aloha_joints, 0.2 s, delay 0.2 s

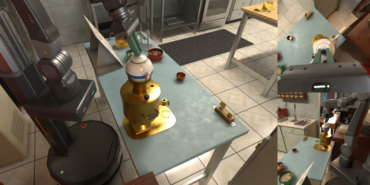R joints 2 3 93 -3 62 7, 469 -87 413, 37 -5 -93, -14 -99 0, 16. Torso joints 435. Camera 567 -629 722, -14 72 -68, 99 15 -4
[0.030, 0.061, 1.625, -0.049, 1.075, 0.127, 0.15, 0.435]

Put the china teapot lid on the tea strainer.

[0.033, 0.060, 1.634, -0.046, 1.063, 0.124, 0.41, 0.435]
